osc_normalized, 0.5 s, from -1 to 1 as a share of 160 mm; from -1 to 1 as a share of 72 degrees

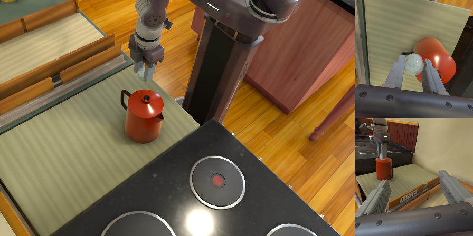R 233 -351 283, 71 70 -7, 68 -66 33, 94. L 368 35 201, 1 -1 -100, 2 100 -1, 35. Base. Camera 835 505 930, -48 -32 -81, -71 69 15

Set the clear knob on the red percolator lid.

[0.000, 0.000, 0.000, 0.000, 0.000, 0.000, -1.00, 0.159, 0.234, 0.118, 0.001, 0.001, 0.282, 0.48, 0.000, 0.000, 0.000]
